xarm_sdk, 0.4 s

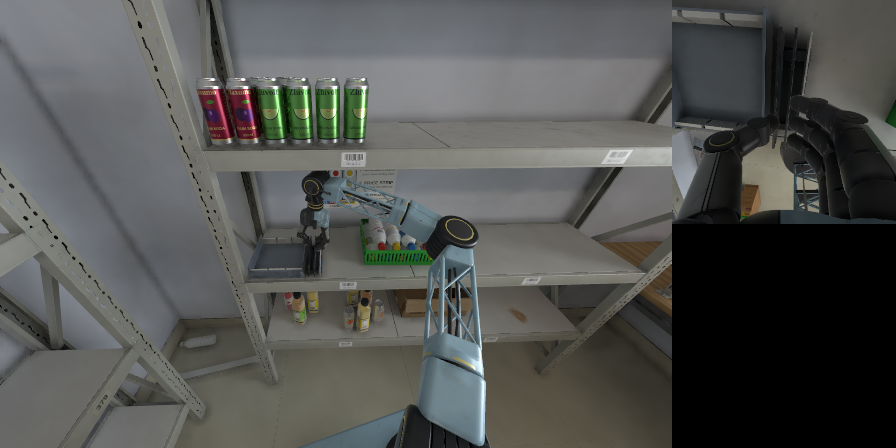R 778 69 1048, 8 8 -99, -20 -97 -9, 11, tips 0 -19 176, 30 16 178, 0 16 178, -30 16 178. Base. Head -15 34. Camera 25 179 1650, 80 -22 -56, -27 -96 0
arm.set_servo_cartesian([777.7, 68.9, 1048.5, -174.5, -3.8, -12.2])
arm.set_gripper_position(64)
arm.move_thumb(0.0, -18.6, 175.8)
arm.move_index(30.3, 16.1, 177.9)
arm.move_middle(0.0, 16.1, 177.9)
arm.move_ring(-30.3, 16.1, 177.9)
base.move(0.0, 0.0, 0.0)
head.move(-15.5, 34.1)

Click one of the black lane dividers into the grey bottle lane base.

arm.set_servo_cartesian([778.2, 62.8, 1049.0, -172.7, -1.6, -13.6])
arm.set_gripper_position(65)
arm.move_thumb(0.0, -19.1, 176.3)
arm.move_index(30.3, 16.4, 178.0)
arm.move_middle(0.0, 16.4, 178.0)
arm.move_ring(-30.3, 16.4, 178.0)
base.move(-0.1, 0.0, 0.0)
